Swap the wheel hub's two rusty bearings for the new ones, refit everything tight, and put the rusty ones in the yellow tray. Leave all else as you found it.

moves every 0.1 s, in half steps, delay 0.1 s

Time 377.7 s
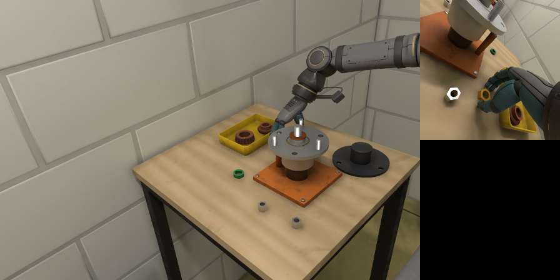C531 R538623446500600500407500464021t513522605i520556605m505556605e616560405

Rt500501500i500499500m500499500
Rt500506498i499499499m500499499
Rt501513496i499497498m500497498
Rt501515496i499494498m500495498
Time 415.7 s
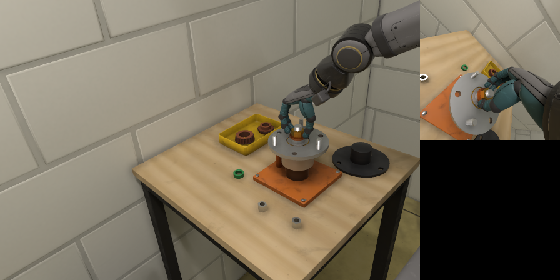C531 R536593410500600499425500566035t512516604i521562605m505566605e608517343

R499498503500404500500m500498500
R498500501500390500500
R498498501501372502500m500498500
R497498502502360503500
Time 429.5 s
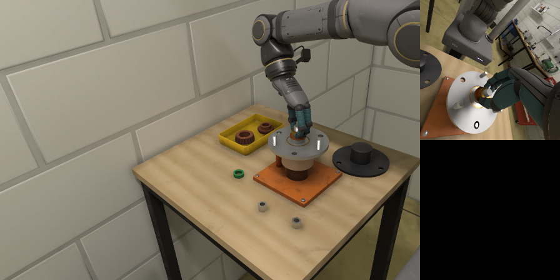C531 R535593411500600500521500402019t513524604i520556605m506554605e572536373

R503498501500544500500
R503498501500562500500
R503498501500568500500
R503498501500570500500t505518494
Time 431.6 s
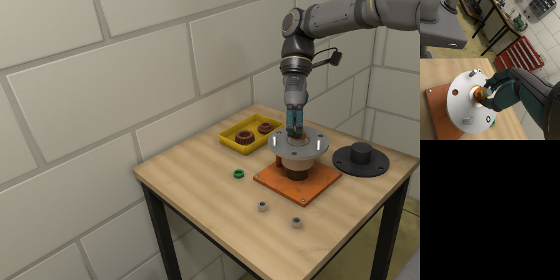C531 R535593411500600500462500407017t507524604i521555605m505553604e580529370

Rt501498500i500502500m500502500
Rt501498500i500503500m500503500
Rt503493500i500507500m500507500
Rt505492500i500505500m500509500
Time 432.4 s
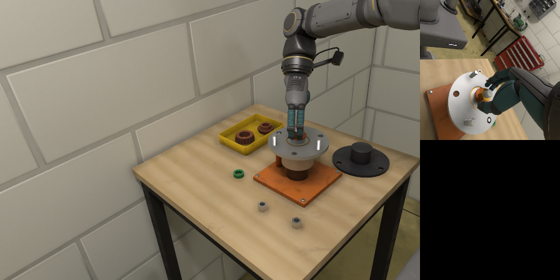C531 R536593410500600500462500408035t512515604i520562605m506563605e580529369

R489450509500526500500i500501500
R479454519500550500500
R464472529500568500500
R452486532498576501500
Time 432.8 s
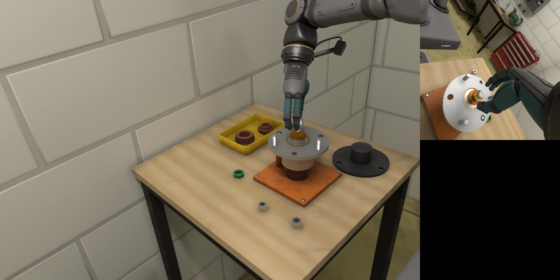C531 R534585412500600501447501415036t512514605i520564605m506563605e582527368

R444502535498580501500
R440514536498580501500
R440524533500580500500
R438530529500580500500
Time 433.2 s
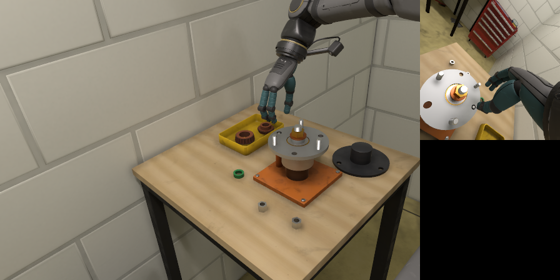C531 R523586418500600499412500452036t512514605i520564605m506563605e582527367

R439536524501580502500
R442540522501582502500
R446542517503582501500e486496468
R450544512502580499500e481498465
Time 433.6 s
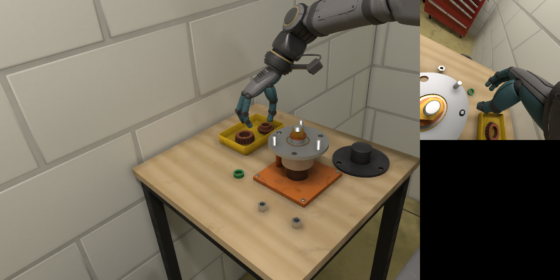C531 R513593422500600499400500497036t512514605i520564605m506563605e580526363

R454546507502580499500
R459546503501580502500
R464546497501580502500
R468544492503580501500
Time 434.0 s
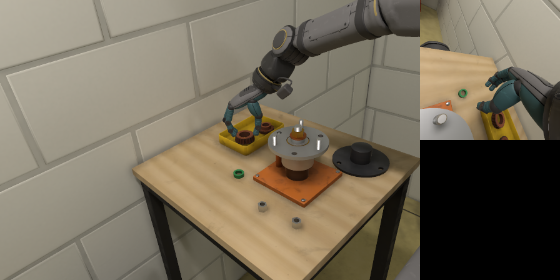C531 R506600423500600499409500542036t512514605i520564605m506563605e576527357

R475544488502580499500
R482544483502580499500e430538417
R489542481500580500500
R496538479501576502500
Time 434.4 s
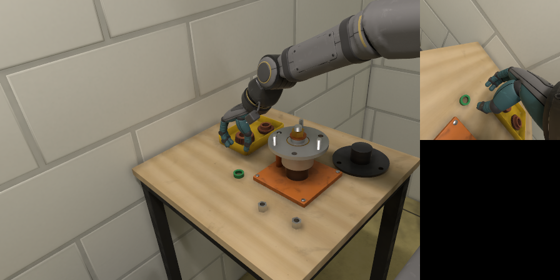C531 R503607421501600499433501574036t512514605i520564605m506563605e566532345

R499532484503566501500
R502528489503552501500
R501520494503532501500
R502512499500516500500
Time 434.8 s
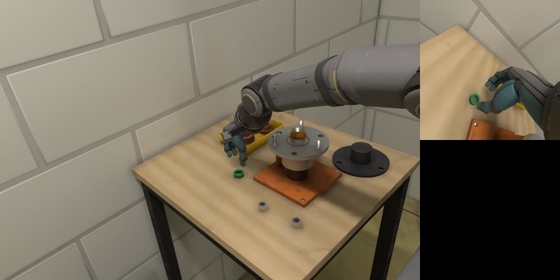C531 R502613418500600500464500593036t512514605i520564605m506563605e557541334

R501504502500506500500
hold
hold
hold
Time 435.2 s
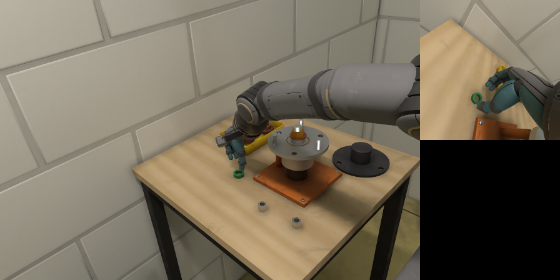C531 R502614418500600501468500595036t512514605i520564605m506563605e556542333

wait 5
R501500502
R501502502
hold
hold
hold
R501516502
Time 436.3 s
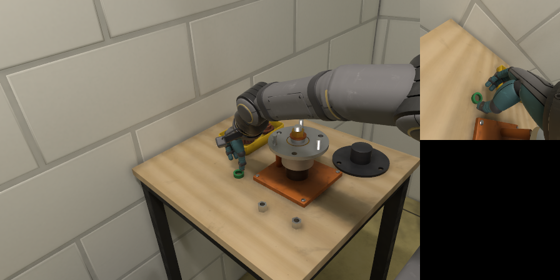C531 R502614418500600501468499595036t512514605i520564605m506563605e556542333

R501534502
R501548502
R501550502t501504500i500497500m500497500
R501536502t501510500i500492500m500491500
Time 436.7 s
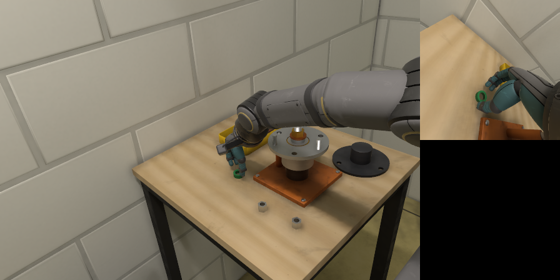C531 R502620418500600501468500595035t512515605i520563605m506563605e555544334

R501518502498500501500t500513500i500488500m500488500
Rt500503500i500499500m500499500
Rt501510498i500497499m500497499
Rt501514495i499496498m499495497
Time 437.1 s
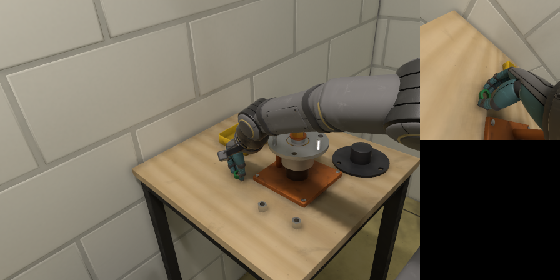C531 R502622418500600500468500595024t513520605i520557605m506557606e554545335

Rt501518495i499492498m499492497
Rm499492497
hold
hold
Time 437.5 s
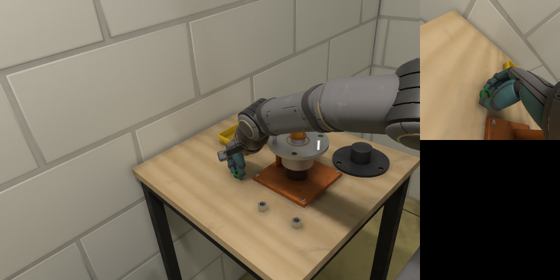C531 R502622418500600500468500595019t513524604i520555605m505556605e554545335

hold
R501484502
R503460501500498500500
R510424501500494500500
R522396497500488500500e545450489
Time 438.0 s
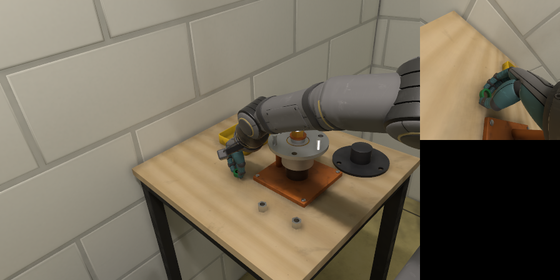C531 R503617418500600500467500594019t513524604i520555605m505556605e556542334

R539376493500484500500e566434487
R554368488500480500500
R574372484500478500500
R589382482500476500500
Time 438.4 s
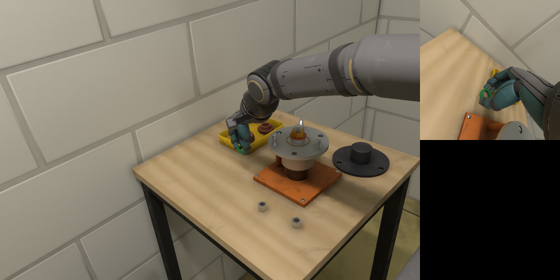C531 R509599416499600500459499591019t513524604i520555605m505556605e569530332

R604400479499474498500
R610424477499472498500e624454484
R605462478499472498500
R590492481499472498500t499514496
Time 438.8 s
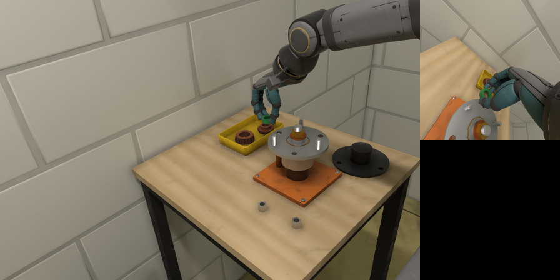C531 R525583413499600501446499584019t513524604i520555605m505556605e590521330

R563516487499478498500
R536526493499484498500
R516522499
hold
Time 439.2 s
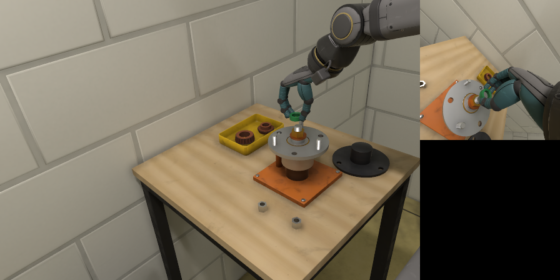C531 R535585410500600500436500577019t512524604i520555605m505556605e596520328

R501504502
hold
hold
hold
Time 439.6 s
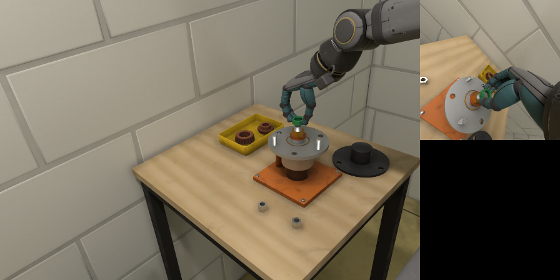C531 R536586410500600500435500576019t512524604i520555605m505556605e596520328

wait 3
R501502502
R502504499
R502508499
R502510499t502514496
R500512500
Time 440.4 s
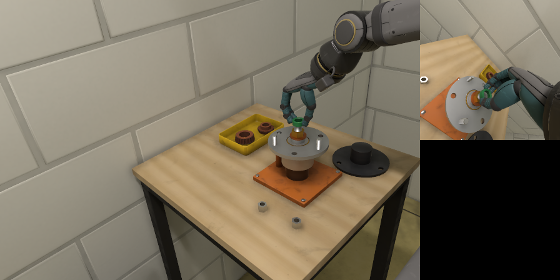C531 R536587410500600500435500576019t512524604i520555605m505556605e596520328

R501514502
R499514503
R501514502
R501498502
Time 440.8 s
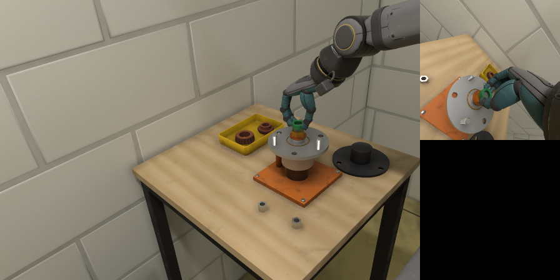C531 R536589410500600500435500576019t512524604i520555605m505556605e596520329

hold
hold
R500498500
hold
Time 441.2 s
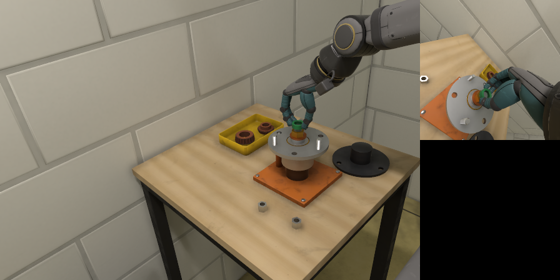C531 R536588410500600500435500576019t512524604i520555605m505556605e596520329

hold
hold
R501502502
R501504502
R501508502
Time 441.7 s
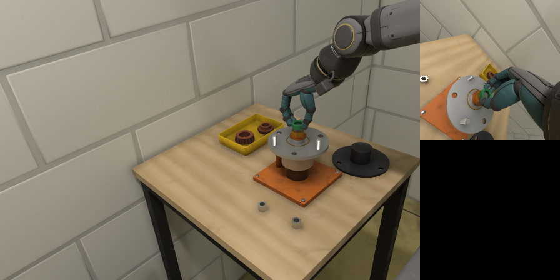C531 R536588410500600500435500576019t512524604i520555605m505556605e596520329

R501510502t500513496i499493498m501492497
hold
R500504500
hold
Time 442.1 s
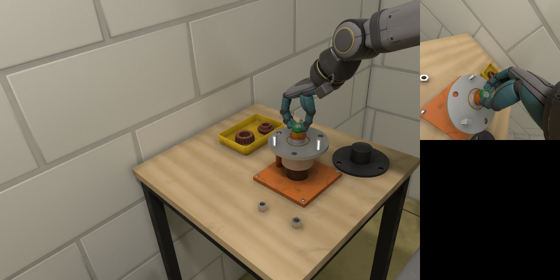C531 R536590410500600500435500576019t512524604i520555605m506556605e596520329

hold
Rt501507499i499496499m500496499
Rt501500500i500501500m500499500
Rt500499500m500501500
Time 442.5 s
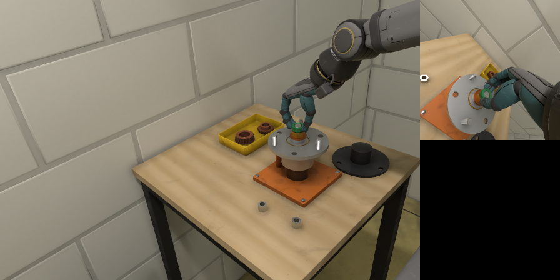C531 R536590410500600500435500576022t511522605i520556605m506557605e596520329

R501500502t500498500i500502500m500501500
R501494502t500498500i500502500m500502500
R501488502t500497500i500503500m500502500
R501482504i500503500m500503500
R501482504i500502500
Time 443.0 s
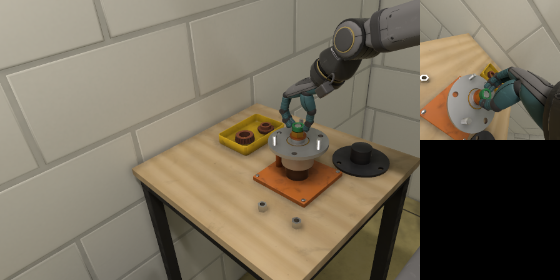C531 R536589410500600500435500576026t511520604i520558605m506560605e596520329

Rt501498500m500501500
R501494502
Ri500501500m499499500
hold
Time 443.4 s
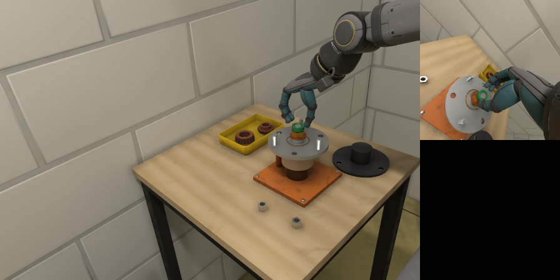C531 R536587410500600500435500576029t512518604i520560605m506561605e596520328

hold
Rt501506500i500495500m500495500
Rt501510500i500490500m500495500
Rt500505500m500494500
Rt500504500i500495500m500494500
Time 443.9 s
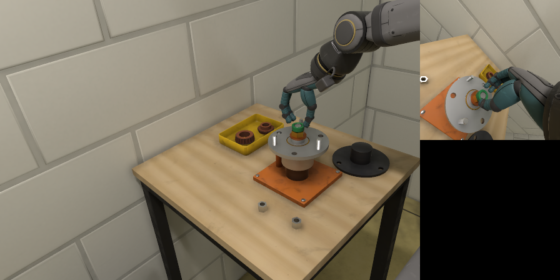C531 R536587410500600500435500576016t513525605i520553605m505556606e596520328

Rt500503500i500497500m500494500
Rt500504499i499499500m500498499
Rt500501500i500499500m500498500
Rt500502499i500499499m500498499
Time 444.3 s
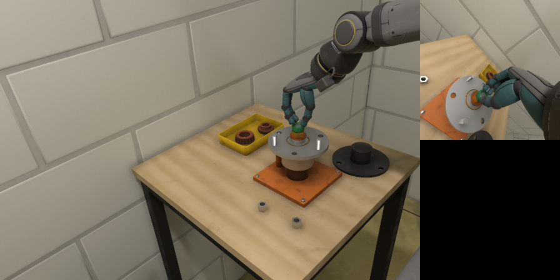C531 R536587410500600500435500576010t513528604i520550605m505551605e596520328

R499502503t501507498i499496499m500495499
R499508503t500501500i500499500m500499500
R499512503t500505499i499498500m500498499
R499516503t499497502i501502501m500502501
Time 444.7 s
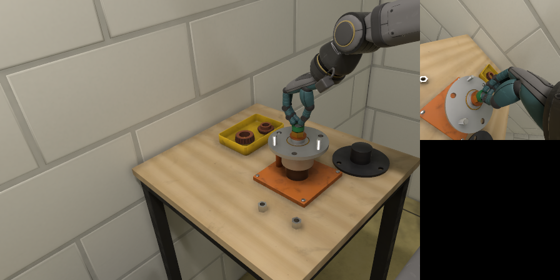C531 R536587410500600500435500576005t513531604i520548605m505548605e596520329

R499520503
R501526502t499497501i501503501
R501528502t500496501m500503501
Ri501504501
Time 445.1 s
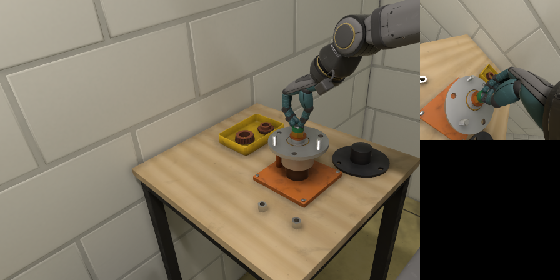C531 R536588410499600501435499576004t513530604i520547604m505548604e595520329

Rt499496501i501505502m500504502
Ri501506502
Rt499495501m500505502
Ri501507502
Rt499495501i501508502m501506503
R501516502t499495501
R501506502499498498500t499494501i501509502m501507503
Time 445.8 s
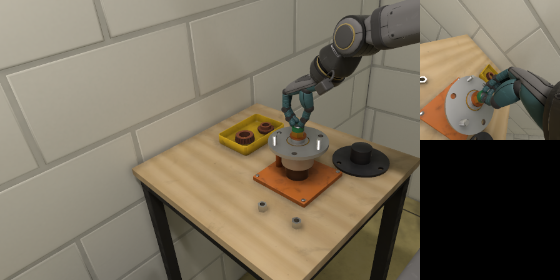C531 R536588410499600500435499576005t513530604i520548604m505548604e595520329

R501496502t499494502i501509503
R500490500t499490502i501512502m501510503
R500488500t499485501i500513500m500516502
Rt500489500i500508499m500516500
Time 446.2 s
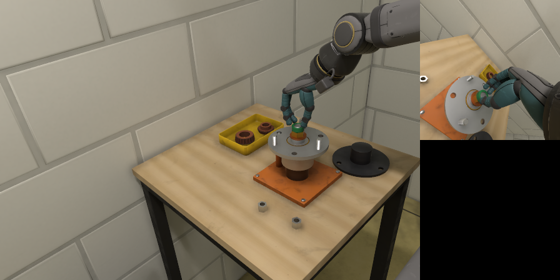C531 R536587410500600500435500576024t512522605i520559607m506558607e595521328

Rt501494499i500504499m499507498
Ri500500499m500500498
Rm500497499
Rm500497500
hold
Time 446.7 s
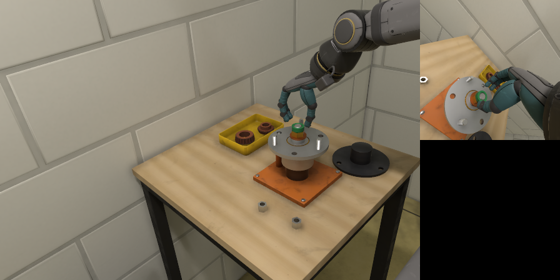C531 R536586410500600500435500576034t513516604i520562605m506563605e595520328

R501502502
R499508503
R499518503
R499524503
R499524503t500503500i500498500m500497500
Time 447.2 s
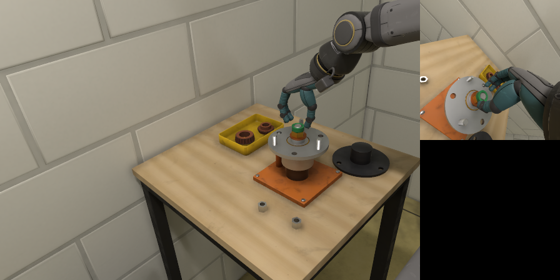C531 R535588410500600500435500576034t513516604i520562605m505562605e595520329

R501518502t500508500i500492500m500491500
Rt500512500i500489500m500489500
Rt500503499i499499500m500498499
Rt501509498i499497499m500496498
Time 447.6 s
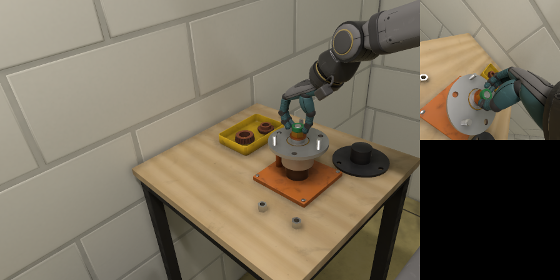C531 R536591410500600500435500576021t513522605i520555605m506556606e595520330

Rt501517494i499495498m499493496
R499500503t502520493i499492497m499490496
Ri499493498
Rt501519494i499492498m500489496
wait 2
R501496504t501520493
R501494504
R499492503
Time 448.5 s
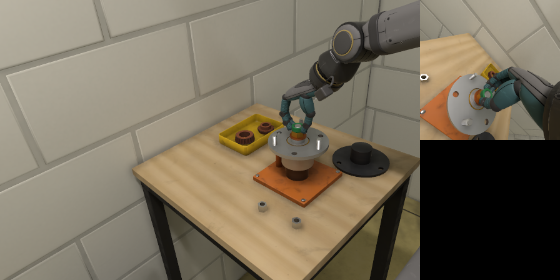C531 R536591410500600500435500576019t513523604i520554605m505555605e595520330

hold
R499494503
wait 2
R501496504
R501498504t500515495i499495498m500493497
Rt500505499i500498500m500497499
Rt500499500i500501500m500501500
Rt500499500i500501500m500502500
Rt500499500i500502500m500502500
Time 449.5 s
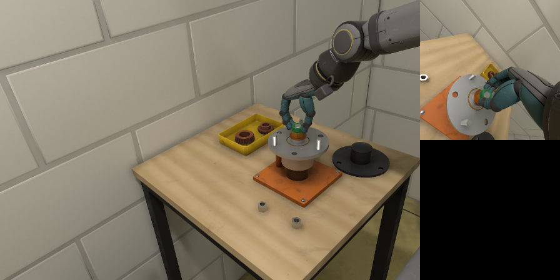C531 R535590411500600500435500576023t514520604i520555605m506556605e595520330

R501500502t500499500i500503500m500503500
Rt500496500i500505500m500505500
Rt499496500i500505500
Rt499497500i500504500
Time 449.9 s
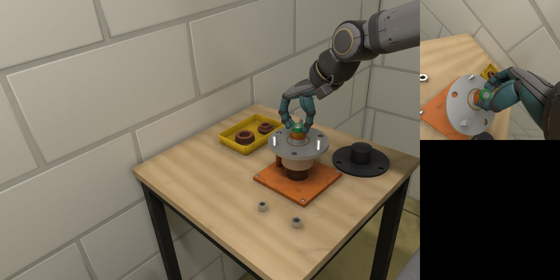C531 R536590411500600500435500576030t513517604i520559605m506561605e595520330

hold
Ri500502500
R500490500t500496500i500506500m500505500
R500470500t500490500i500511500m500511500
R507456503500496500500t500486500i500514500m500514500
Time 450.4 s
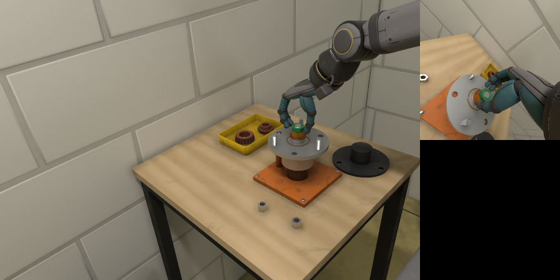C531 R536589411500600500435500576040t513513605i520566605m506566605e595520329

R522454507500492500500
R546474515500486500500i500506500
R575502522500482500500e508500494
R600534527499480498500e498500501
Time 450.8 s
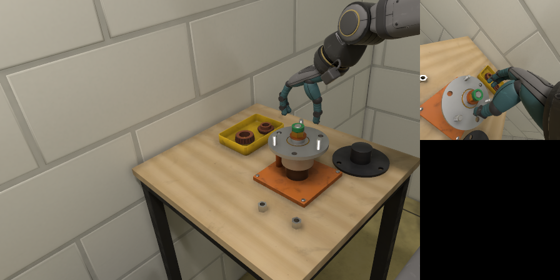C531 R542584412500600500430500571061t513502605i520576605m506576605e597520328

R616558533500480500500e486500512
R622572534500480500500e485496532
R622580534500478500500e491492552
R611578529500478500500e503488565
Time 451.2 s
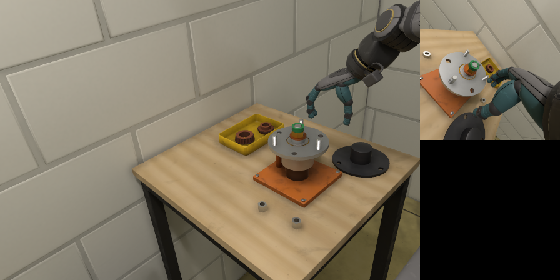C531 R559593417500600500423500564062t513502605i520577605m506576605e595520331

R594574526500480500500e514488572
R568566519502484499500e521490568
R542556513501488497500e522494555
R521540506501492497500e517498537
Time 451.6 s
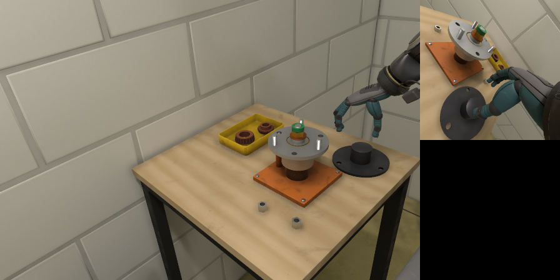C531 R574606421499600500416500555062t513502605i520577605m506576605e598518343

hold
R501508502500498500500
hold
hold
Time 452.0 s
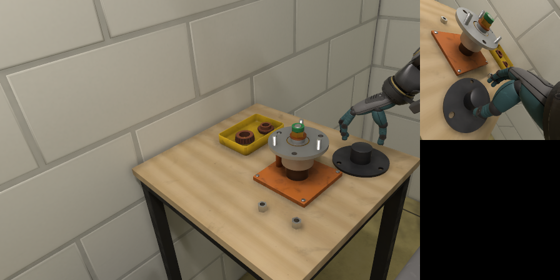C531 R575609421500600500415500553062t513502605i520577605m506576605e600518345

hold
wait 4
R501518502
R503536501
R503550501
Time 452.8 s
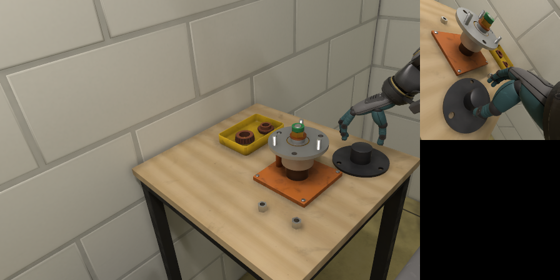C531 R575611421500600500415500553062t513502605i520577605m506576605e601518347

R502548499t500503500i500496500m500497500
R500534500t500509500i500491500m500491500
Rt500512500i500487500m500488500
Rt500512500i500487500m500488500
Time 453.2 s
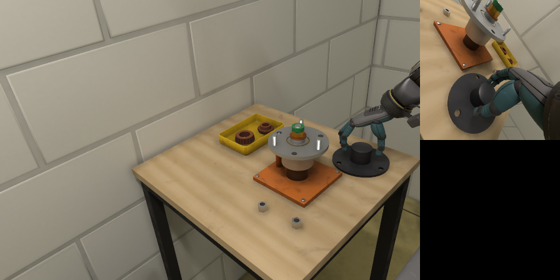C531 R576617421500600500415500553052t513506605i520571605m506571605e606518352

Rt500510500i500495500m500495500
Rt500502500
Rt501513498i499494499m499494498
Rt502523495i498488498m499489497
Rt502526493i498487497m499487496
Rt502527493i498485497m500485496
Rt502527493i498484497
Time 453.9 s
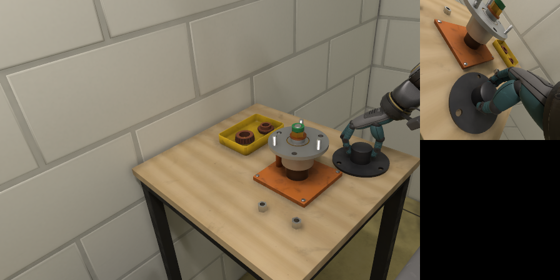C531 R575618421500600500415500553039t513513605i520564605m505564605e606518352

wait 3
R500478500
R499452498
R495412489500498500500e401506417
R488382474e375522391
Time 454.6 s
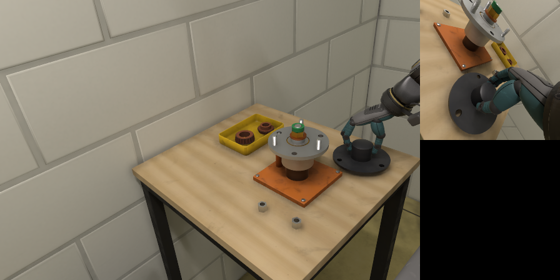C531 R575612420500600500415500553039t513513605i520564605m505564605e600518347

R471366460500496500500e371538379
R448356451500496500500e399548385
R422362451500496500500
R400376454500496500500
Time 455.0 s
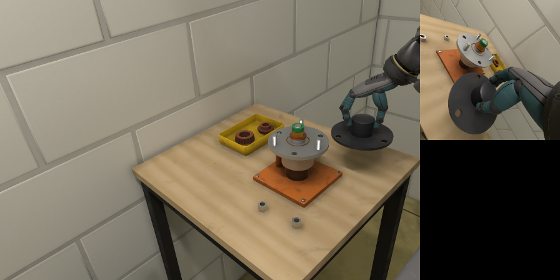C531 R566587412500600500414500551039t513513605i520564605m505564605e581525327

R377404464498494501500
R365430477498494501500
R369464494498494501500
R382490507
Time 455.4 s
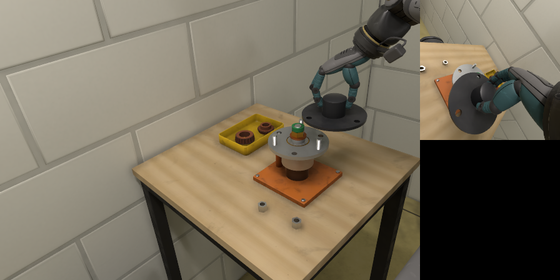C531 R548577409501600500412501548039t513513605i520564605m505564605e576529321

R415514513501496502500e505488526
R447526514e511486524
R477522508
R492512506
